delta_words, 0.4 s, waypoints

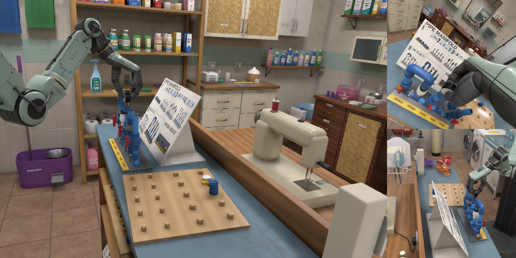R -237 250 1121, 4 100 2, 91 -4 42, 15, tips 19 37 148, 31 71 150, 8 71 150, -13 51 68. Camera 500, 2 32 95, 100 -6 0

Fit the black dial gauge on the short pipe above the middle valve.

R right 1 down 16 away 1 ccw 1 tipleft 1 close 14t502518494i499491497m500491496r500500500
